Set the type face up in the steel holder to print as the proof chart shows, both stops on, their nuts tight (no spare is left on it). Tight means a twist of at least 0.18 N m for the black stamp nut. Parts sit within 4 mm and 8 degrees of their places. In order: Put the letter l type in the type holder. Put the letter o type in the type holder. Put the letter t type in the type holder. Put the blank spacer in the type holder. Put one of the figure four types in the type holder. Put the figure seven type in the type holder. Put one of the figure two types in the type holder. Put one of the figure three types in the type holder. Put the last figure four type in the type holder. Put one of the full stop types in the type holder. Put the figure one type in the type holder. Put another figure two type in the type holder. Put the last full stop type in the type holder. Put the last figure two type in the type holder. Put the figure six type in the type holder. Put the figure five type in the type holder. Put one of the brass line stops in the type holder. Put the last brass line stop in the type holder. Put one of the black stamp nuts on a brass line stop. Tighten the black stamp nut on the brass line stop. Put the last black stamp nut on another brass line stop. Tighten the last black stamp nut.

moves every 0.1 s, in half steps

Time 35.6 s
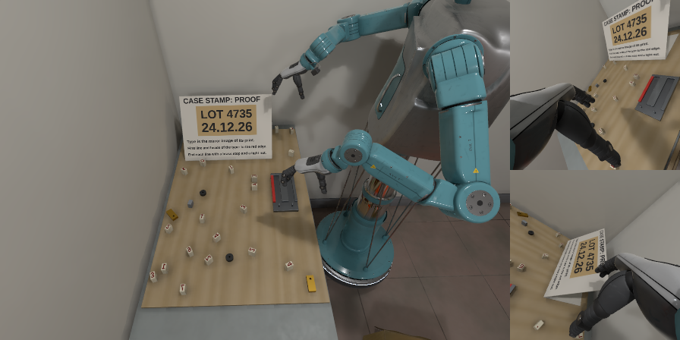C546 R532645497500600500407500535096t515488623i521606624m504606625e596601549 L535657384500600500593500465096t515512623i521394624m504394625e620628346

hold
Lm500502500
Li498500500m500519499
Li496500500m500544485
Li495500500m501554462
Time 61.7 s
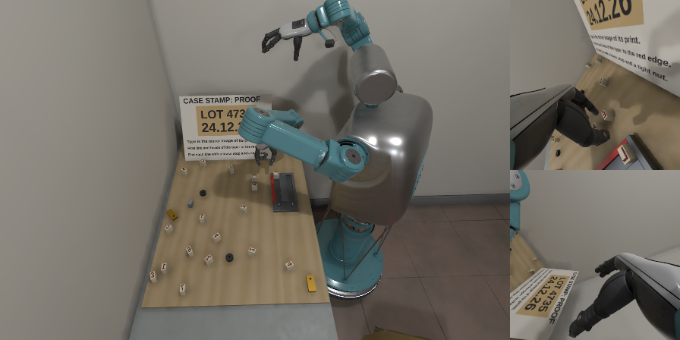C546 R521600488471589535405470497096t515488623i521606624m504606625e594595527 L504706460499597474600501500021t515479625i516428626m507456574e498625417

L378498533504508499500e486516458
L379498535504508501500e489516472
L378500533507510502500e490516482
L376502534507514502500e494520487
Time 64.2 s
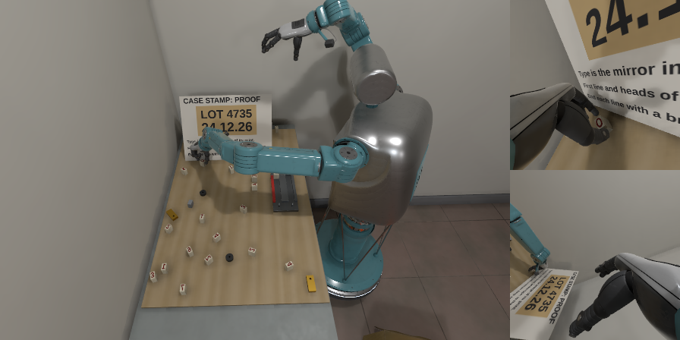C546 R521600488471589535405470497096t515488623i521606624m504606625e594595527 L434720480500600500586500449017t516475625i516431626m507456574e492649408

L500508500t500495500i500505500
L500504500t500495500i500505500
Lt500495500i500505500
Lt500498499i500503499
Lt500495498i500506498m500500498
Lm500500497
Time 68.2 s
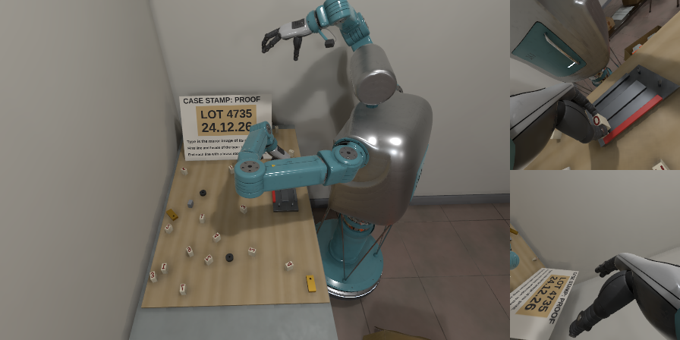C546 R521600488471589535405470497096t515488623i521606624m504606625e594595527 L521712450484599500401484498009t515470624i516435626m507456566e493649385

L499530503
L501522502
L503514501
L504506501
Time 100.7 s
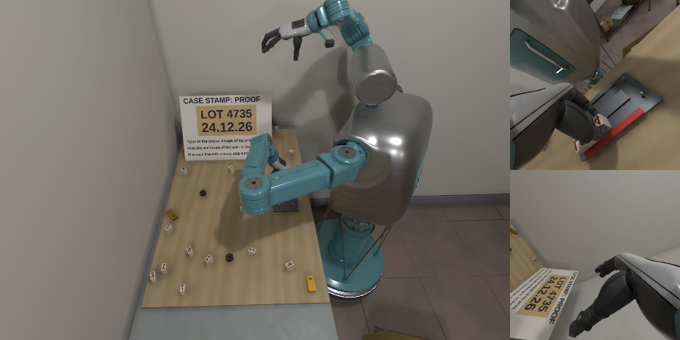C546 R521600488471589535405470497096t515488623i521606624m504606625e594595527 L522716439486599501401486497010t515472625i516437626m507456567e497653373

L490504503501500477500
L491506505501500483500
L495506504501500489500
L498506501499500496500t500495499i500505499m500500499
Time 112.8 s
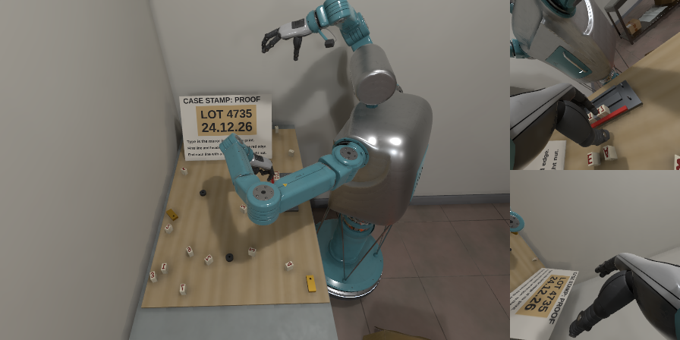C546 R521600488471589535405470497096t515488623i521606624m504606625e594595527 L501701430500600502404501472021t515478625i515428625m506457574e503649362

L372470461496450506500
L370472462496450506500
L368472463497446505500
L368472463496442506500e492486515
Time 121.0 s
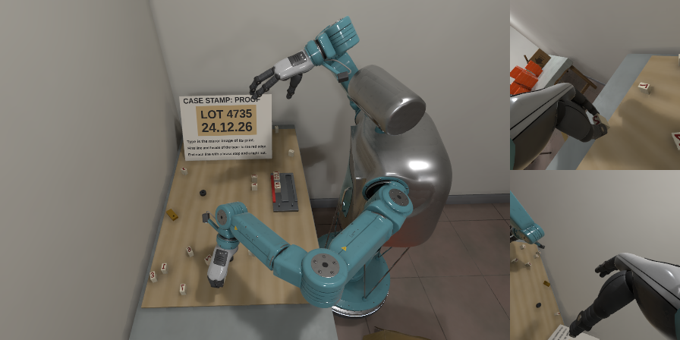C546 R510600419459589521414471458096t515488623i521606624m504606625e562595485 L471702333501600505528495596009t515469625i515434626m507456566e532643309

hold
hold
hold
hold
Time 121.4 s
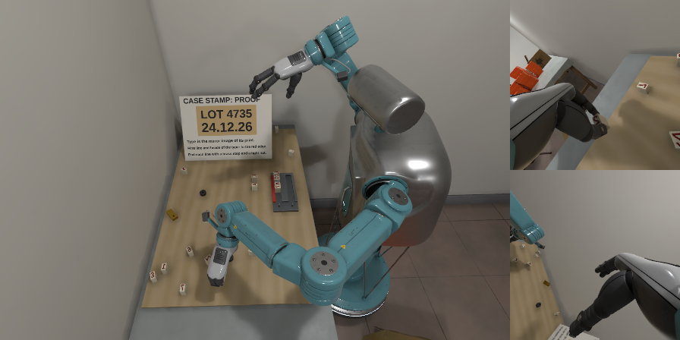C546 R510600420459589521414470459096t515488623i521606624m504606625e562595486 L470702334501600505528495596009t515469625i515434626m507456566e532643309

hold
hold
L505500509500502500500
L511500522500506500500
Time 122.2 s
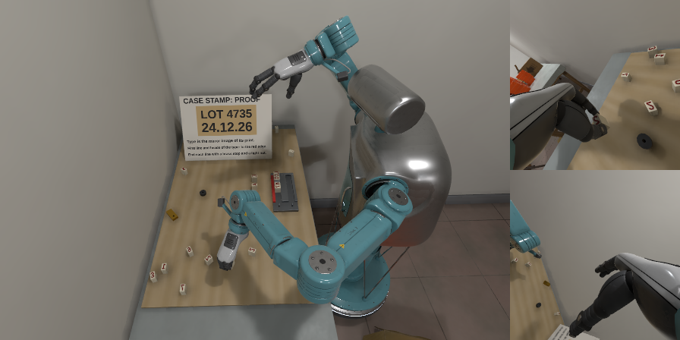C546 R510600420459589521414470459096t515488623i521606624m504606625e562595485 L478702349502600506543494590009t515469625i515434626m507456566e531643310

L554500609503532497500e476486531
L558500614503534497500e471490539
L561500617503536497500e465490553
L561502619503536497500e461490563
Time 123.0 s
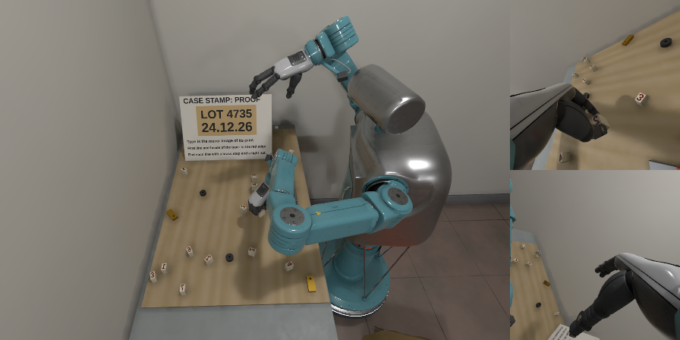C546 R510600420460589521414470459096t515488623i521606624m504606625e562595485 L503702398509599506581489557009t515469625i515434626m507456566e517639336

L561500619503536497500e475496605
L560500619503536497500e483490604
L560500619503536495500
L560500619503536495500
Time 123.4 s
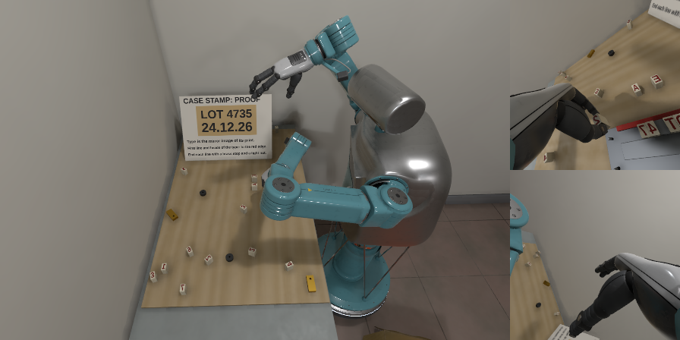C546 R510600420459589521414470459096t515488623i521606624m504606625e562595485 L516702423513599504593486534009t516469624i515434626m507456566e513638358

L560502619503536495500
L559502618503536497500t499495499e515502606
L556506608501532497500e518510595
L547510592501528497500e517532579
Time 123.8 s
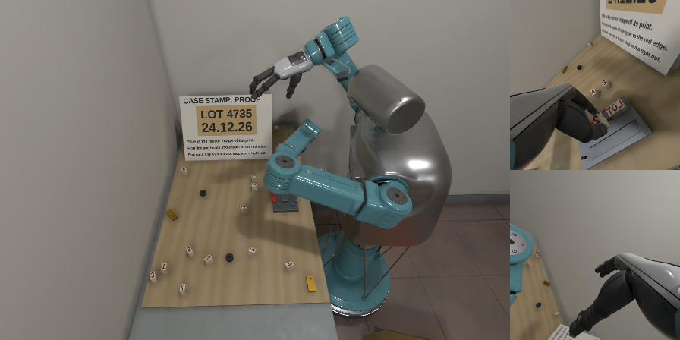C546 R510600420460589521414470459096t515488623i521606624m504606625e562595485 L529703447516599501598484510009t515469625i515434626m507456566e516640381

L532520565501520497500e513538555
L519528538502512499500e508532531
L508526518502506499500e502526512
L502518506e499524503
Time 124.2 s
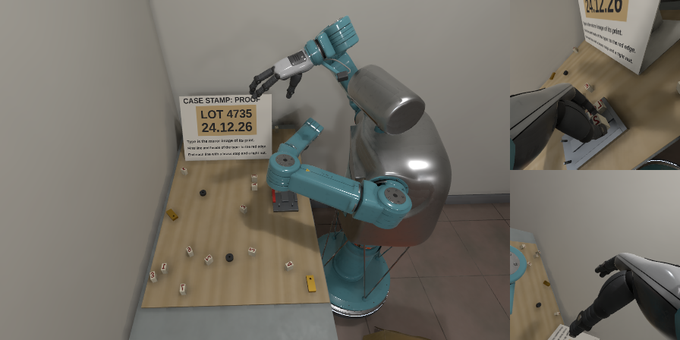C546 R510600420459589521414470459096t515488623i521606624m504606625e562595485 L532708454518598500598482502009t515469625i515434626m507456566e518647390

L498508501
hold
hold
hold
hold
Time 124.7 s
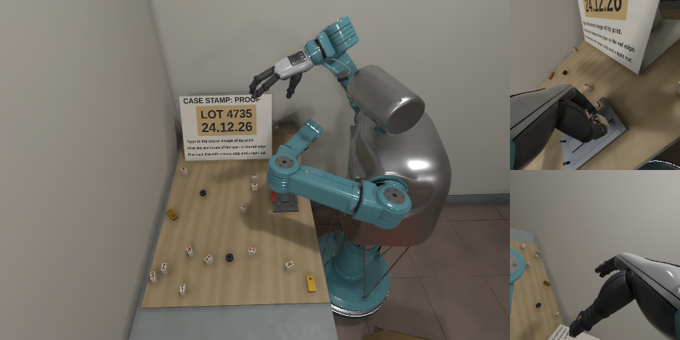C546 R510600420459589521414470459096t515488623i521606624m504606625e562595485 L532709454518598500598482502009t515469625i515434626m507456566e518648389

L502518499502502499500e499526496
L502534499504504499500e498548492
L502538499e498546494
L501532502e501540497
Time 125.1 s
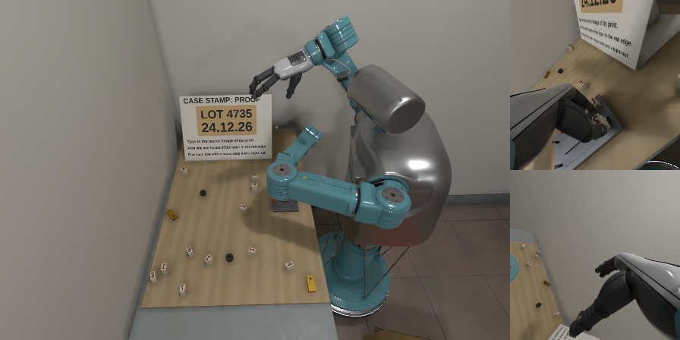C546 R510600420460589521414470459096t515488623i521606624m504606625e562595485 L533715454518598501598482500009t515469625i515434626m507456566e517655388

L499522503e502534499
L501514502e502526499
L496506501e499514498
L494502502501500504500
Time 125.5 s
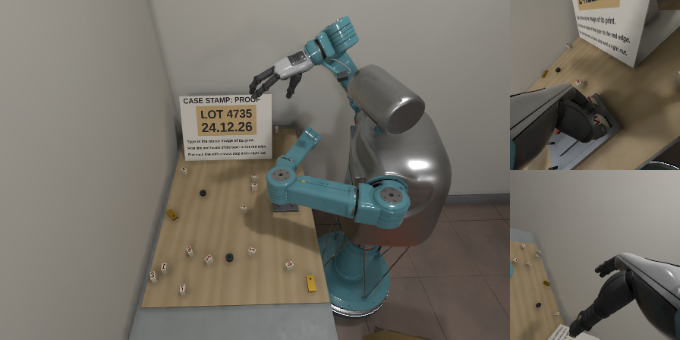C546 R510600420459589521414470459096t515488623i521606624m504606625e562595485 L532717455518598501598482500010t515470625i515435626m507456566e517661388

L499502503500500515500
L505504503499500523500e512506524
L508506504500500525500
L508506504500498521500e513520521
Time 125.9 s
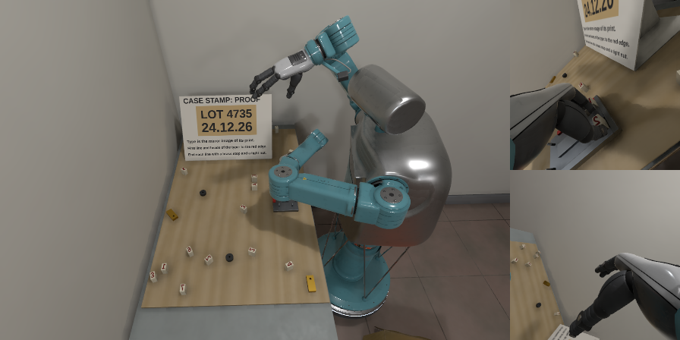C546 R511600420459589521414470459096t515488623i521606624m504606625e562595485 L533718455504600501600496500010t514471625i516436625m507456566e519662392

L503508503
L501510502t502494499i500503499e505524503
Lt501498500i500501500
Lt500501500i500499500
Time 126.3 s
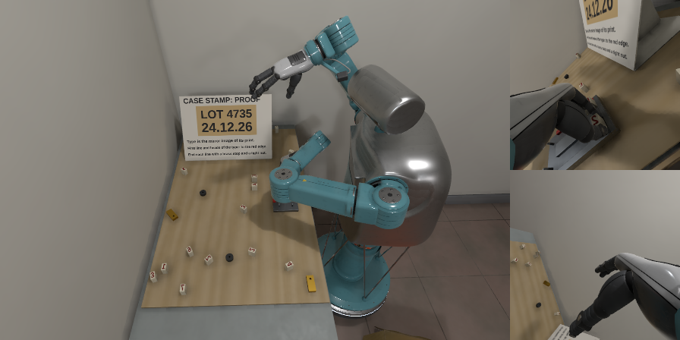C546 R510600420459589521414470459096t515488623i521606624m504606625e562595485 L533719456501600502600499500011t515471625i515435625m507456566e521666393

Lt499501500i500499500
Lt499502500i500498500
Lt500502500i500497500
Lt500507499i500494500m500500501
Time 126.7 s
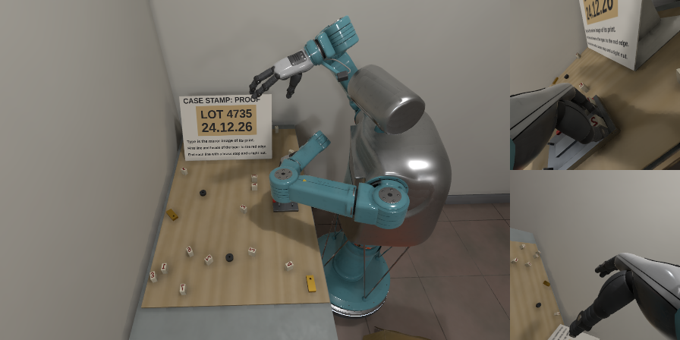C546 R510600420459589521414470459096t515488623i521606624m504606625e562595485 L533719456501600502600499500015t514474625i515432625m507456566e521666393

Lm500501503
Lm500501505
Lt501501500m500500506
hold
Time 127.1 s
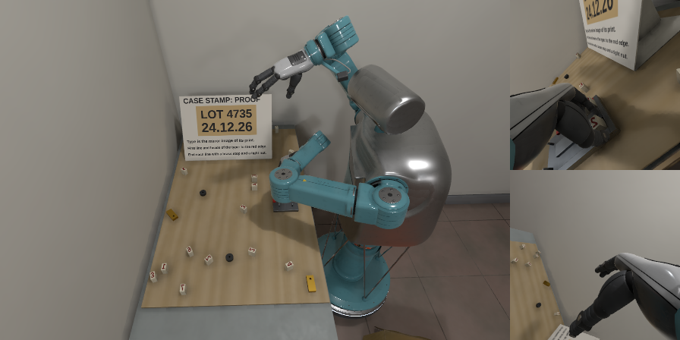C546 R510600420459589521414470459096t515488623i521606624m504606625e562595485 L533719456501600502600499500022t515479624i515428625m507456572e521666393

hold
L500490500m500500501
L500476500
L495458497500502500500
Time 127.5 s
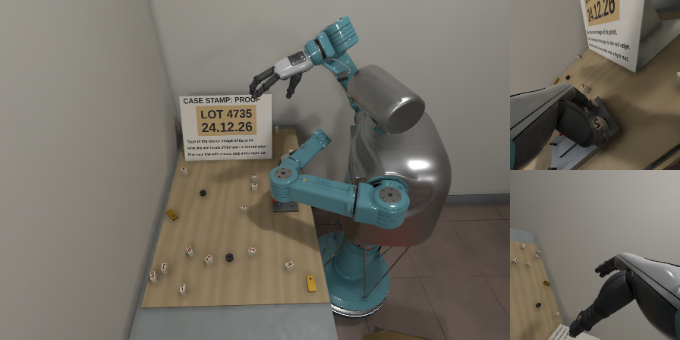C546 R510600420459589521414470459096t515488623i521606624m504606625e562595485 L533716456501600502600499500021t515479624i515428625m507456574e520665393

L488444489500506500500
L464446467498516501500e473458448
L436458445498526501500e462438407
L416476428500532500500e460442370
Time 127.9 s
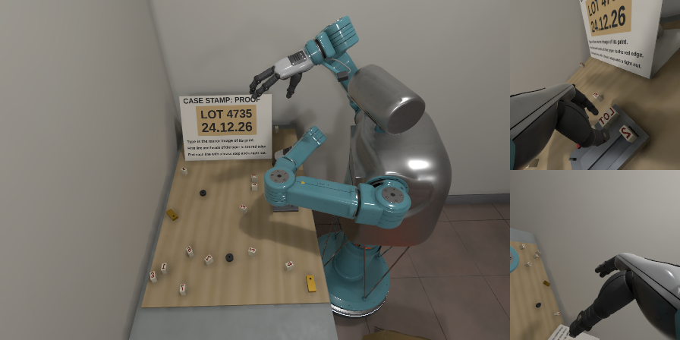C546 R510600420459589520414470459096t515488623i521606624m504606625e562595485 L524706448500600501599500486021t515479624i515428625m507456574e515656383

L409490420500536500500e474466353
L405498415498540501500e490498344
L403500414498540501500
L402502412500540500500
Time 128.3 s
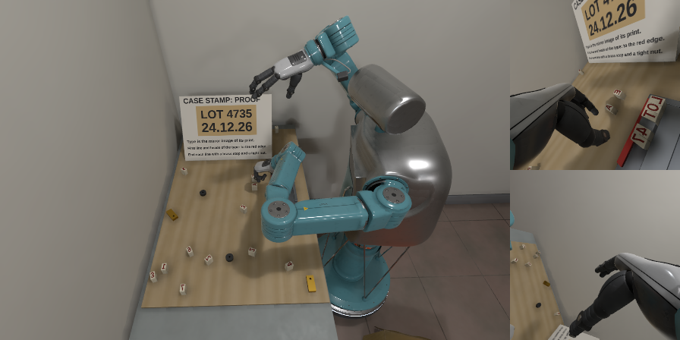C546 R510600420459589520414470459096t515488623i521606624m504606625e562595486 L504705430500600500591500459021t515479624i515428625m507456574e512653351

L401502414500540500500
L412512421500536500500
L427522435500530500500
L450532455501522502500e518508458
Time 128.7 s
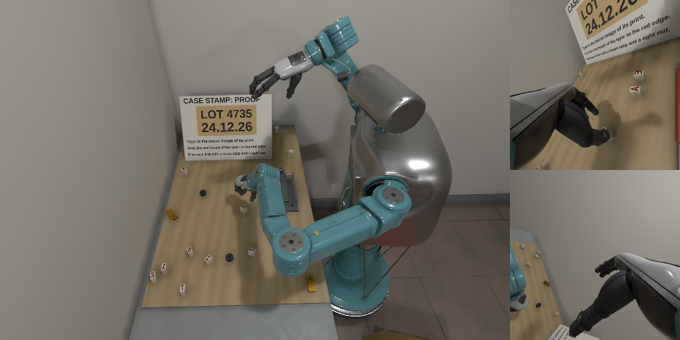C546 R510600420459589520414470459096t515488623i521606624m504606625e562595486 L486709415501600500579500438021t515479624i515428625m507456574e519654329

L471536474499512503500
L487530487
L495518497500502500500
L500508500
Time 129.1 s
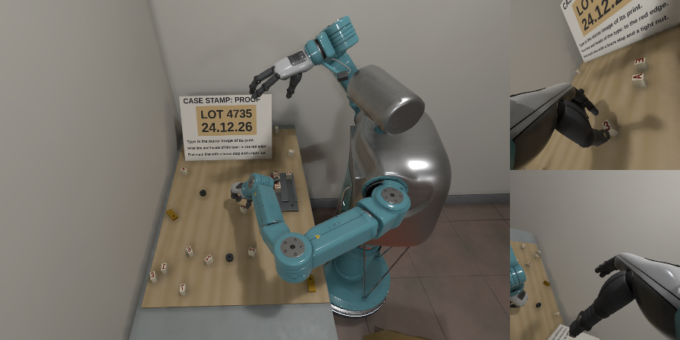C546 R510600420459589521414470459096t515488623i521606624m504606625e562595485 L483714412500600500576500435021t515479624i515428625m507456574e520656326

hold
hold
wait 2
L500510500
L502522499500502500500
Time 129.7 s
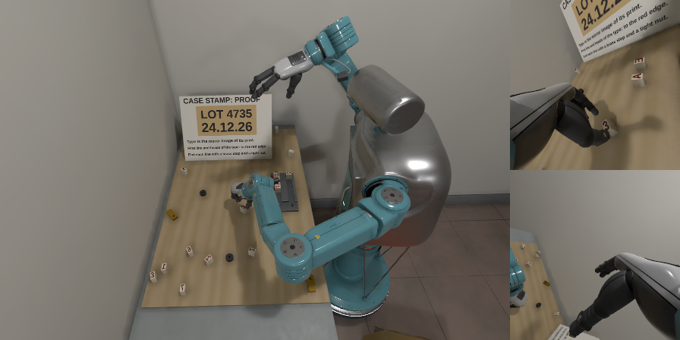C546 R510600420459589521414470459096t515488623i521606624m504606625e562595485 L484715412500600500576500435021t515479624i515428625m507456574e520656326

L502528499
L500526500t500497500i500503500
L500522500t500495500i500505500
L500514500t500495500
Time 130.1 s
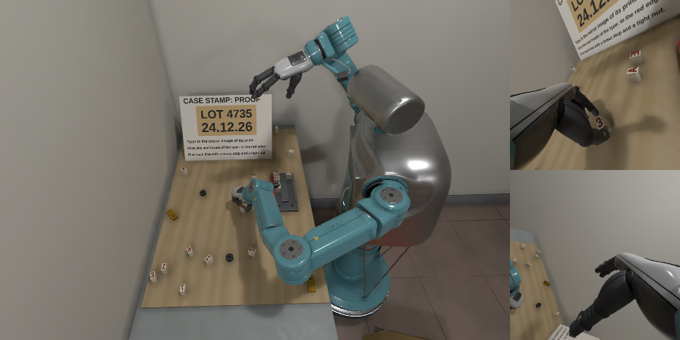C546 R510600420459589521414470459096t515488623i521606624m504606625e562595485 L484720412500600500576500435018t515476624i515431625m507456574e520659326

L500508500t500495500i500505500
Lt500496500i500505500
Lt500496500i500505500
Lt499500500i500501500
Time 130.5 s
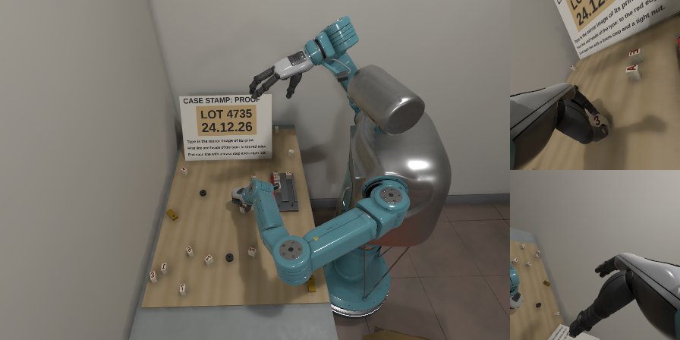C546 R510600420459589521414470459096t515488623i521606624m504606625e562595485 L484721412500600500576500435011t515472625i515435626m507456574e520660326

Lt500496499i500504499
Lt500495498i500505498m500500497
Lt501493498i501506498
L500494500m500500497
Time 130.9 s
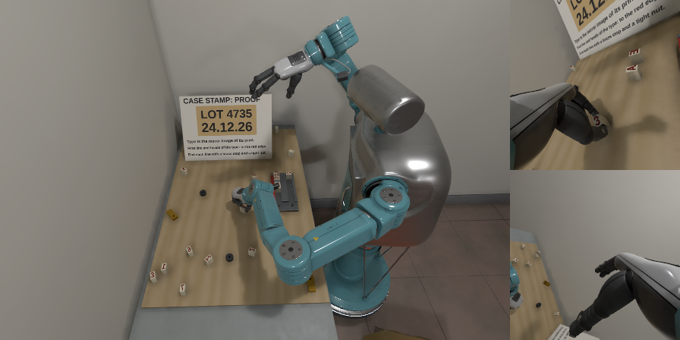C546 R510600420459589521414470459096t515488623i521606624m504606625e562595485 L484721412500600500576500435010t515471624i515436625m507456571e520660326

L500484500t500494499m500500497
L500464500502502499500m500500497
L502444499500504500500m500500497
L510432505500518500500
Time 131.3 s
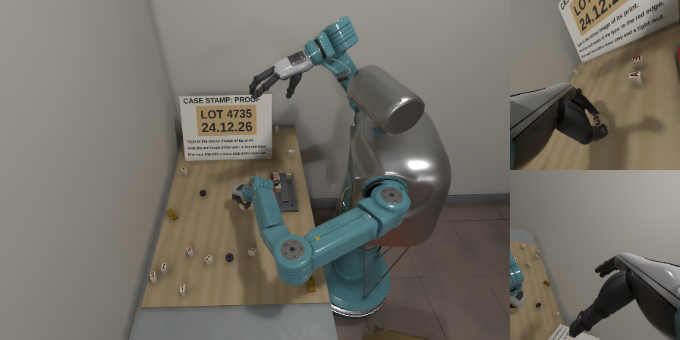C546 R510600420459589521414470459096t515488623i521606624m504606625e562595485 L484714412500600500575500434010t515471624i516436625m507456568e520657325

L523432512497542497500e503456495
L533446517497564497500e501462497
L540466521495578497500
L545486523495584497500
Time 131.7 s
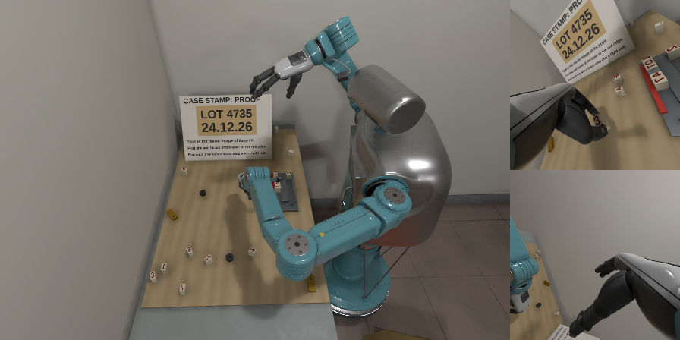C546 R510600420459589521414470459096t515488623i521606624m504606625e562595485 L491703415501600497542497409010t515471624i516436625m507456567e520650325

L546494525495590497500
L550500526493596498500
L553500527492600501500
L555500528492600502500e476510569
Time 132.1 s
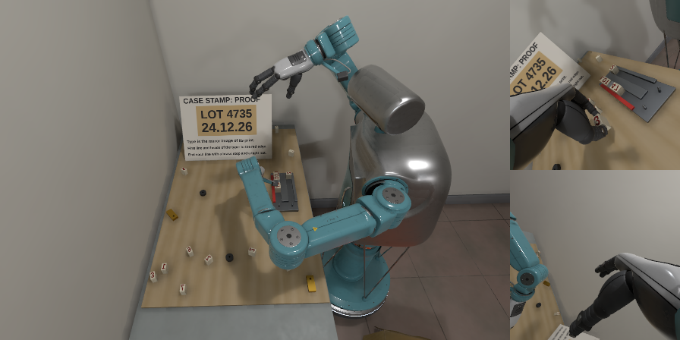C546 R510600420459589521414470459096t515488623i521606624m504606625e562595485 L501702420498600492475492403010t515471624i516436625m507456567e516653334

L557500528495602504500e478504574
L557500526495602504500e482502580
L557500526496600506500e485502585
L552502523496594506500e490500581
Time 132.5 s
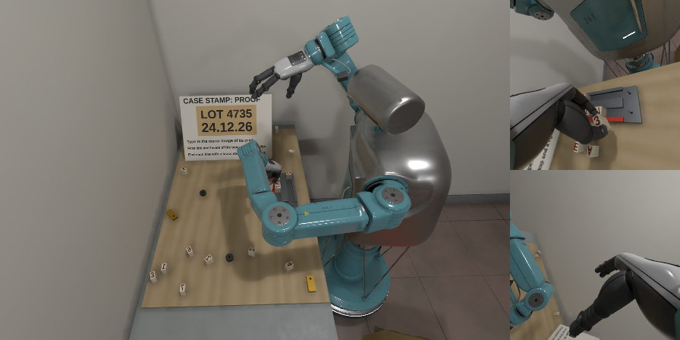C546 R510600420459589521414470459096t515488623i521606624m504606625e562595485 L513702426489599494417487445010t515471624i516436625m507456567e512654350

L547506521496586508500e494500573
L537514516497568505500e498502559
L527526512499548504500
L515530508501528502500t501494499
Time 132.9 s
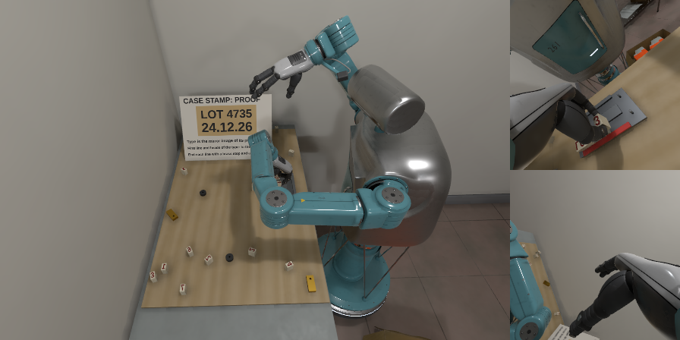C546 R510600420459589521414470459096t515488623i521606624m504606625e562595485 L520705430483599499402483493010t515471624i516436625m507456567e512655363

L507524502500514500500
L502514499
L500506500
hold
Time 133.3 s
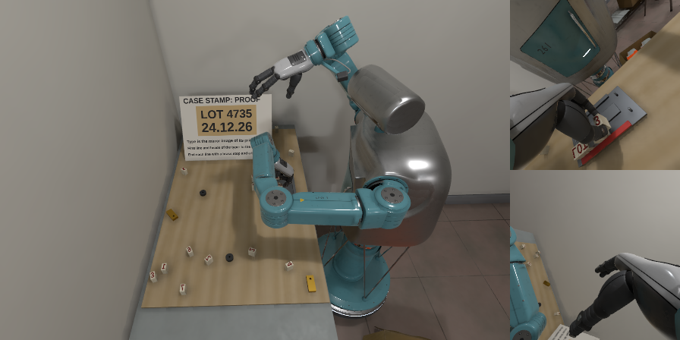C546 R510600420459589521414470459096t515488623i521606624m504606625e562595485 L521709430483599500401483499010t515471624i516436625m507456567e512657364

hold
hold
hold
L498514501503498501500
L497526503504496501500
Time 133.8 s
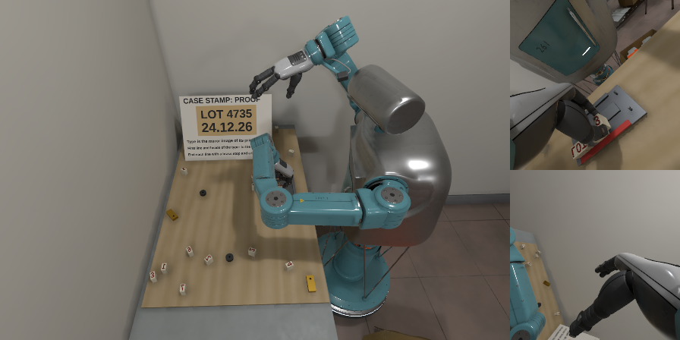C546 R510600420459589521414470459096t515488623i521606624m504606625e562595485 L521711430483598501402483498010t515471624i516436625m507456567e512657364

L499532503
L501530502
L501522504
L501514502
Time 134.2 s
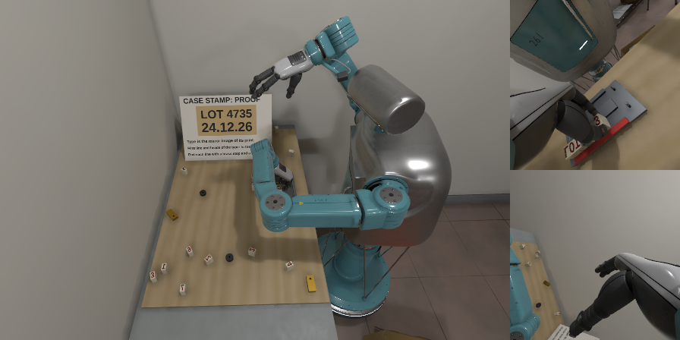C546 R510600420459589521414470459096t515488623i521606624m504606625e562595485 L521716431483599502402483497010t515471624i516436625m507456567e512661364

L503506501
L504502501501500497500
L501502502500500487500
L492504502501500477500
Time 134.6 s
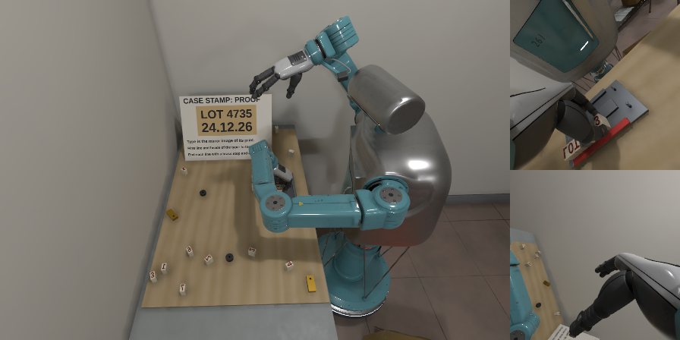C546 R510600420459589521414470459096t515488623i521606624m504606625e562595485 L521717431489599502401489497010t515471624i516436625m507456567e512662364

L490504503501500477500
L491506505500500481500
L495506504501500489500
L498508501t501496499i500504499e501498502
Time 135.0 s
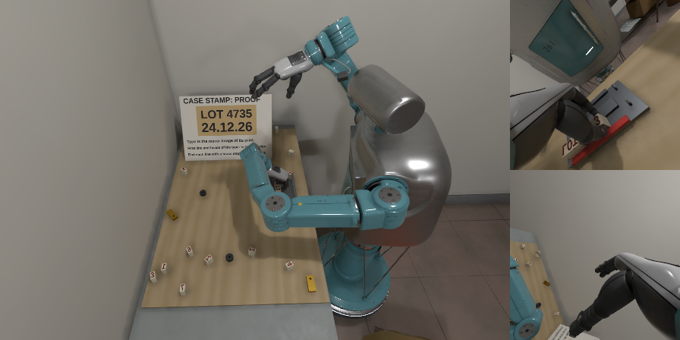C546 R510600420459589521414470459096t515488623i521606624m504606625e562595485 L520718432501600503400501497010t515471624i516436625m507456567e513666367

Lt500499500i500501500
Lt500501500i500499500
Lt500501500i500499500
Lt500502500i500498500
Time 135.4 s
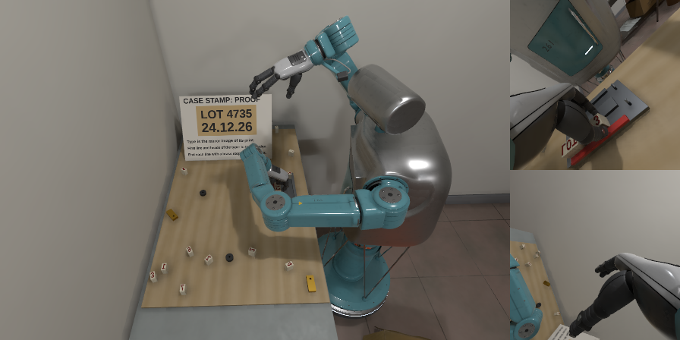C546 R510600420459589521414470459096t515488623i521606624m504606625e562595485 L520718432500600503400500497012t515472625i516434625m507456567e513665366

Lt500503500i500498500
Lt500506500i500495500m500500501
Lm500501503
Lm499500505
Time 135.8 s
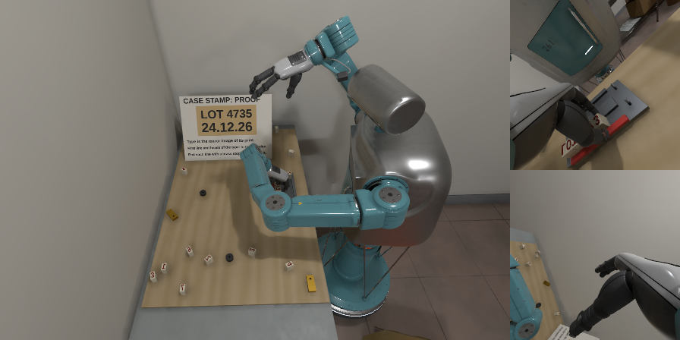C546 R510600420459589521414470459096t515488623i521606624m504606625e562595485 L520718432500600503400500497020t515478625i516430625m507457569e513665366

Li500498500m499500505
Lm500500504
Lm500500502
Lm500500501
hold
Lm500500501
hold
L500494500
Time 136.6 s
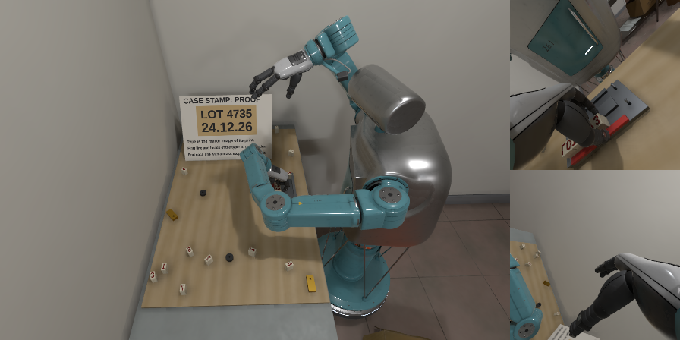C546 R510600420459589521414470459096t515488623i521606624m504606625e562595485 L520718432500600503400500497021t515478625i516428625m506457574e513665366

L500484500
L499468498
L499450492500498500500
L502446468498494501500
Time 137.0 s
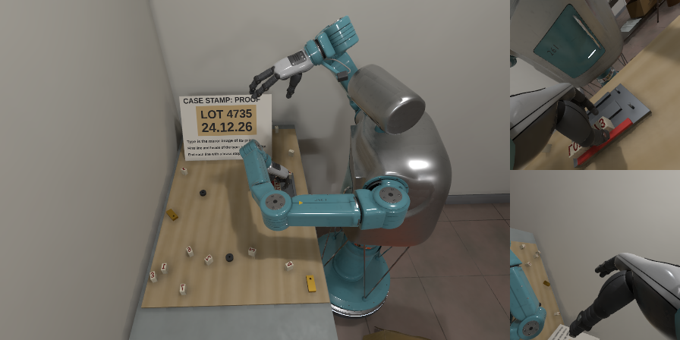C546 R510600420459589521414470459096t515488623i521606624m504606625e562595485 L520712431500600503400500496021t515478625i516428625m506457574e513662365

L505456431498490501500
L505472399500486500500e504484389
L508486380499482498500e517492371
L509496371497480499500e532496364
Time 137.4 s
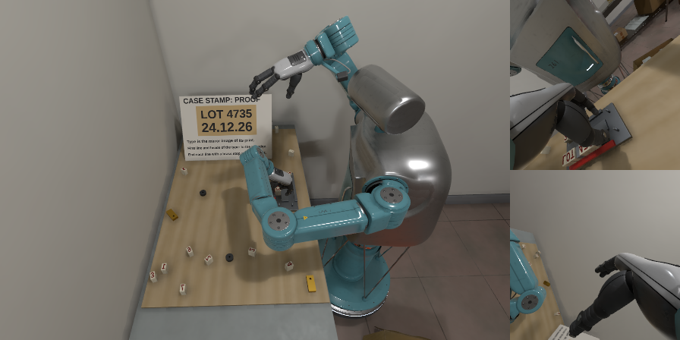C546 R510600420459589520414470459096t515488623i521606624m504606625e562595485 L521705412499600502401500486021t515478625i516428625m506457574e514659344

L508500369497480499500e546496368
L508502369497482499500e559494372
L508502369497482499500e571496381
L508502369497480499500e581494388
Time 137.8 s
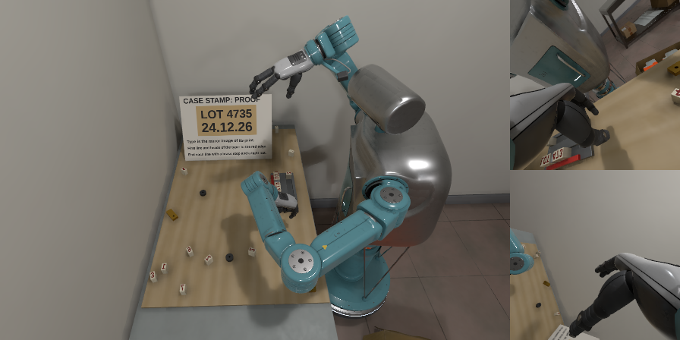C546 R510600420459589520414470459096t515488623i521606624m504606625e562595486 L523705385499600501404499472021t515478625i516428625m506457574e525658317

L508502369499480498500e589490398
L509508377499482496500e588490415
L507516393497486499500
L505528418497488499500
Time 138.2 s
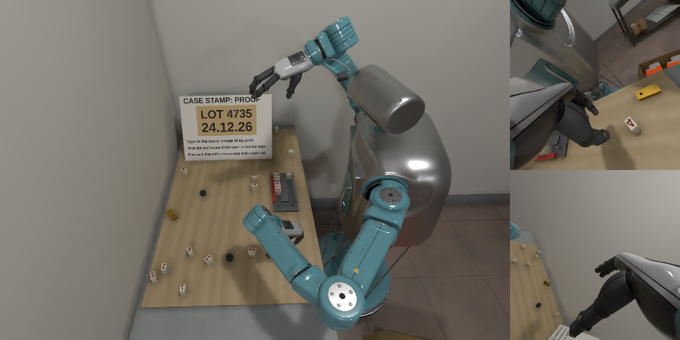C546 R510600420459589520414470459096t515488623i521606624m504606625e562595485 L525707359500600501408500460021t515478625i516428625m506457574e544656298

L504536446497492499500
L500534473
L499524490
L499512498
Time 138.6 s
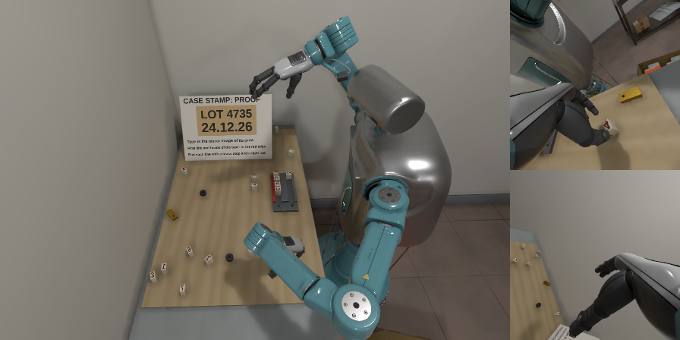C546 R510600420459589521414470459096t515488623i521606624m504606625e562595485 L525713352500600500410500457021t515478625i516428625m506457574e549657295

hold
hold
hold
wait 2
L500512500500504500500
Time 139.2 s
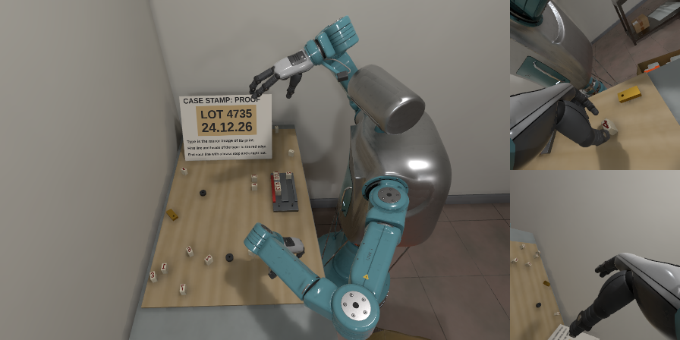C546 R510600420459589521414470459096t515488623i521606624m504606625e562595485 L525714352500600500410500457021t515478625i516428625m506457574e549657295

L500522500500506500500
L500528500500506500500
L500528500t500497500i500503500
L500524500t500494500i500505500
